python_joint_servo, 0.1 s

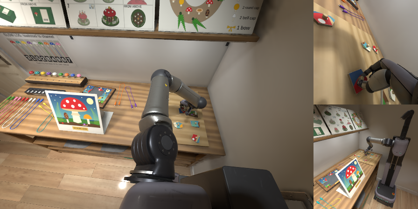R joints 128 84 -90 94 -59 77 43, -98 -551 33, 0 0 -100, 56 -83 0, 2, tips 13 27 104, 13 48 105, 5 37 60, -8 34 54. Torso joints 837. Base. Head -85 52. Camera 55 -78 682, 5 -61 -79, -100 -9 0
arm.servo_j([2.229, 1.474, -1.572, 1.646, -1.033, 1.338, 0.752])
arm.gripper.move(0.002)
arm.move_thumb(0.013, 0.027, 0.104)
arm.move_index(0.013, 0.048, 0.105)
arm.move_middle(0.005, 0.037, 0.060)
arm.move_ring(-0.008, 0.034, 0.054)
torso.move(0.837)
base.move(0.000, 0.000, 0.000)
head.move(-1.484, 0.909)

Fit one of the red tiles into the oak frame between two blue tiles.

arm.servo_j([2.207, 1.436, -1.594, 1.684, -1.041, 1.376, 0.774])
arm.gripper.move(0.000)
arm.move_thumb(0.014, 0.035, 0.102)
arm.move_index(0.014, 0.041, 0.103)
arm.move_middle(0.005, 0.037, 0.057)
arm.move_ring(-0.008, 0.034, 0.052)
